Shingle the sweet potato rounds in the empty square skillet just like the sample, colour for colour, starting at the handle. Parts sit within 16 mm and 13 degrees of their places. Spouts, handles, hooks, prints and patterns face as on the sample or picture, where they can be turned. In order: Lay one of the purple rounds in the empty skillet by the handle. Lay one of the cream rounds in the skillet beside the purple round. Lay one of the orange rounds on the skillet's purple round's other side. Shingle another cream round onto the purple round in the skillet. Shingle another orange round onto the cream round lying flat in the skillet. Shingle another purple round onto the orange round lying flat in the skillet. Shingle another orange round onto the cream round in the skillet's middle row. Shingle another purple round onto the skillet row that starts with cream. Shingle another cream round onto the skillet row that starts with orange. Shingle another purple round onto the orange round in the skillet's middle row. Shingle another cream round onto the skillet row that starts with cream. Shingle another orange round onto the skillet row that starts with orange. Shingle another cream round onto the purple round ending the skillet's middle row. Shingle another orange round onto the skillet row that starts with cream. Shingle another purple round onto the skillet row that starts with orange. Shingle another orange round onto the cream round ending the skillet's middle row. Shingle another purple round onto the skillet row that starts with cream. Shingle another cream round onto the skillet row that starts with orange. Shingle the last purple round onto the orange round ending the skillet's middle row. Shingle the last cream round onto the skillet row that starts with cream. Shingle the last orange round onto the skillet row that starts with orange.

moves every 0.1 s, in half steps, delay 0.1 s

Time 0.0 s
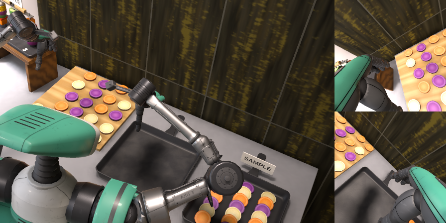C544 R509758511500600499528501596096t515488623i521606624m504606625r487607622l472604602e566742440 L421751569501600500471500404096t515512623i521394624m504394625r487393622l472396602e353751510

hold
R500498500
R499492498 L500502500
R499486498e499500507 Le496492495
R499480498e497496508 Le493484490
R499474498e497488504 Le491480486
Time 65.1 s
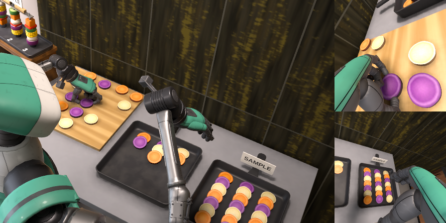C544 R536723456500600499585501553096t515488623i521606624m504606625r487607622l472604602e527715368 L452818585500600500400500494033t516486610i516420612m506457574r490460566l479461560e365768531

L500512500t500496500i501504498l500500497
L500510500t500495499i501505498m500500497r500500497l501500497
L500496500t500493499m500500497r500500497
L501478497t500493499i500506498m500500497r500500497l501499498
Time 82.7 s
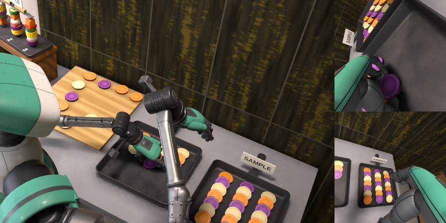C544 R536723456500600499585501553096t515488623i521606624m504606625r487607622l472604602e527715368 L519819512511597522407502537033t515486611i515421612m506455563r490458556l478459551e411784525

L499492498t499502505i500498505
L498486496t500501505i500498505
L497490499502500499500t501501502m500500501r500500501l500500501
Lt501503501i500498501m500501505r500501502l500500503
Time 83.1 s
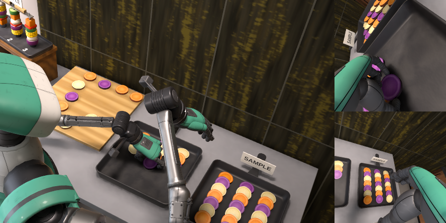C544 R536723456500600499585501553096t515488623i521606624m504606625r487607622l472604602e527715368 L519818511511597522407502537037t515488617i515418618m506455563r490458556l478459551e411784525

Li500497500m500502507r500501505l500501503
Lm500501507l501502505
L500496500t499502500m500500506
L498484501498500501500r500500502l500500503
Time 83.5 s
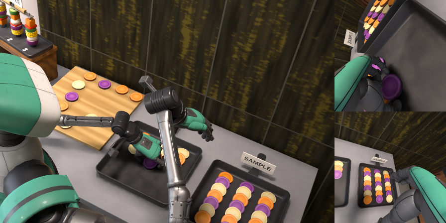C544 R536723456500600499585501553096t515488623i521606624m504606625r487607622l472604602e527715368 L519818512511597523407502537040t516491617i515415618m506457571r490460561l478460556e410784526

L495470503r500500502l500500502
L483458515496500502500m500500501r500500502
L466452530495500503500r500500502l501500501
L446460548493500503500r500500502l501500501
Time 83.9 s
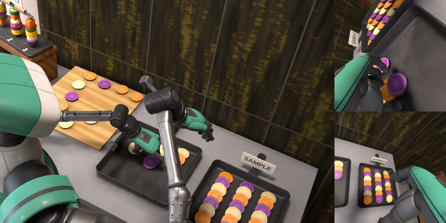C544 R536723456500600499585501553096t515488623i521606624m504606625r487607622l472604602e527715368 L516811514511597521407502537041t515492617i515415618m506457574r490460563l478461558e410782528

L427474561493500503500r500500502
L419486568491500504500r500500502e421474529
L418494570492500506500l500500501
L418498570492500506500
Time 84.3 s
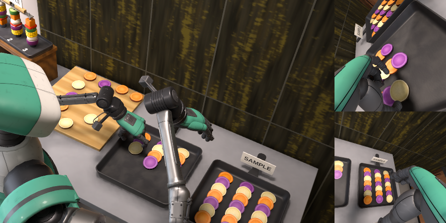C544 R536723456500600499585501553096t515488623i521606624m504606625r487607622l472604602e527715368 L501806527508599515407502537041t515492617i515415618m506457574r490460566l479461559e396777535

L418500570492500506500
L418500570491500504500
L418500570491500504500
L418500570492500506500e439456503
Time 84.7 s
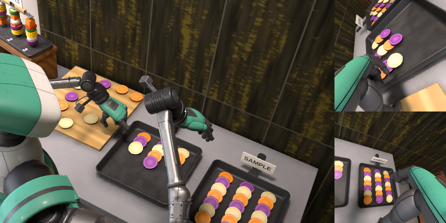C544 R536723456500600499585501553096t515488623i521606624m504606625r487607622l472604602e528715368 L483805542505599509407502537041t515492617i515415618m506457574r490460566l479461560e379767539

L420502569492500506500
L425508565492500506500
L433512559492500506500
L450522544494500505500
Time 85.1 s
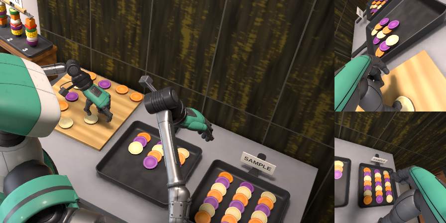C544 R536723456500600499585501553096t515488623i521606624m504606625r487607622l472604602e527715368 L466806556502600503407501537041t515492617i515415618m506457574r490460566l479461560e366759539

L469528528495500504500
L486518513
L495506504
L500500500500500500500
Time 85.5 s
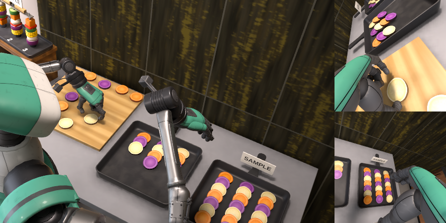C544 R536723456500600499585501553096t515488623i521606624m504606625r487607622l472604602e527715368 L460811561500600500407500537041t515492617i515415618m506457574r490460566l479461560e364759537

L499500498
hold
hold
L501520502
L501538502t500498497i500502496
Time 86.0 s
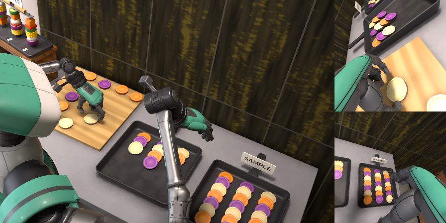C544 R536723456500600499585501553096t515488623i521606624m504606625r487607622l472604602e527715368 L460811561500600500407500537041t515492617i515415618m506457574r490460566l479461560e364759537

L503538501t501491489i501508489
L501526502t501491494i500505496
L500516500t500496499i500503500m500500499r500500499l500500499
L499510498t500496503i500505503m500500497r500500497l500500497
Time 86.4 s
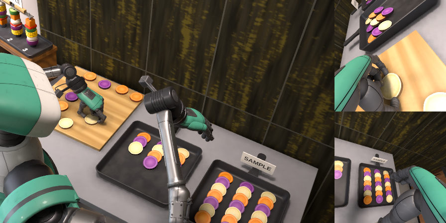C544 R536723456500600499585501553096t515488623i521606624m504606625r487607622l472604602e527715368 L460818562500600500407500537032t516486610i516420611m506457574r490460566l479461560e365762536

L497512499t500494502i500506501l501500497
L498512501t500493500i501506499m500500497r500500497
L498498501t500493498i501506498m500500497r500500497l501499498
L499482498m500500497l501500498
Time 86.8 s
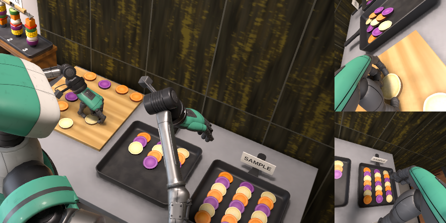C544 R536723455500600500585501553096t515488623i521606624m504606625r487607622l472604602e527715368 L460818562501600501407500537032t515486612i515422613m506457571r490460563l479461557e365762536

L508468494m500500497r500500497l500500498
L514466489m500500497r500500497l500500498
L511478490
L505490496m500500497r500499497l500499498
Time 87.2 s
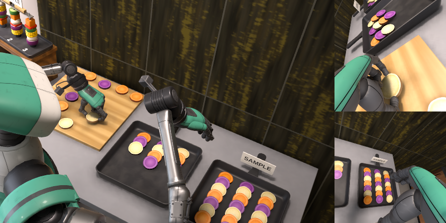C544 R536723456500600499585501553096t515488623i521606624m504606625r487607622l472604602e528715368 L462813560500600500407500537030t515484611i516422612m506457567r490460560l479460554e365760537

hold
hold
L516490488t501495499i501506498m500499499r499499499l500499498
L537480471500498500500
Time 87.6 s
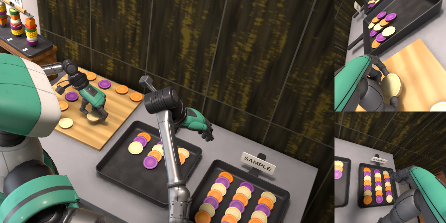C544 R536723456500600499585501553096t515488623i521606624m504606625r487607622l472604602e527715368 L462812560500600500407500537030t515484611i516422612m506457564r490459557l479459552e366760537

L556480455504496498500
L571486444505494496500t501494499m500499499r500499499
L581492437504494494500
L586496434505492493500
